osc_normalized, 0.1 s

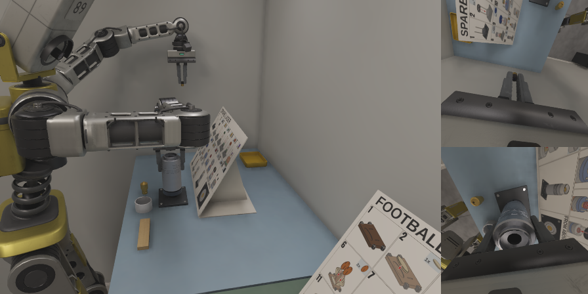R 387 -2 983, -1 0 -100, 95 -31 -1, 66. L 549 262 1233, 0 0 -100, -94 33 0, 10. Base. Camera 87 -863 1397, 47 81 -35, 87 -50 1

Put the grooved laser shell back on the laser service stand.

[0.001, 0.002, -0.013, 0.000, 0.000, 0.000, -0.01, 0.000, 0.000, 0.000, 0.000, 0.000, 0.000, 1.00, 0.000, 0.000, 0.000]
